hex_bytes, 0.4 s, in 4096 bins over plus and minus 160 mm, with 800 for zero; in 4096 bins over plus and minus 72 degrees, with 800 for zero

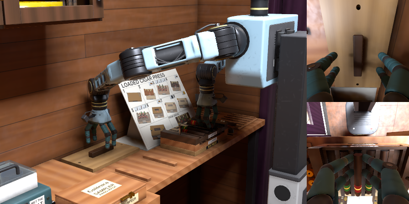R 221 531 1685, 3 100 -2, -60 0 -80, 15, tips 19 -15 131, 19 16 131, -19 16 131, -19 -16 131. L -209 560 1553, 0 100 -1, -80 0 60, 85, tips 19 51 131, 19 -51 131, -19 -50 131, -19 51 131. Base. Camera 617, 0 25 97, 100 1 0

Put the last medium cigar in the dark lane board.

8007EE806800800800FFD8008008008008008008008008008008008008008008008008008003BE800800800800800800800800800800800800800800800
